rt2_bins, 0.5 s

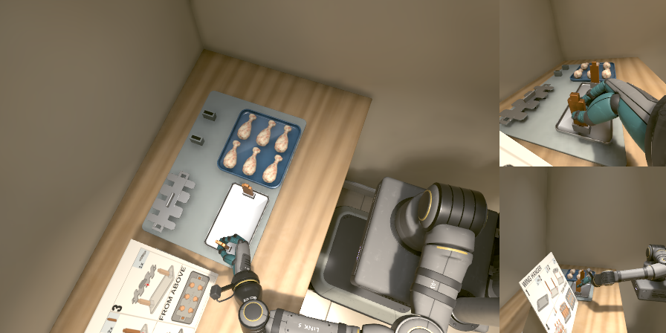R 507 221 71, 79 -10 -61, -10 -99 3, 5, tips 12 30 105, 17 47 106, 4 48 105. Base. Camera 329 283 964, 20 -30 -93, -93 -37 -8

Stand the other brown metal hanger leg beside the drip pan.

0 128 128 128 128 128 128 195 128 121 129 128 136 129 128 134 128 128 128 128
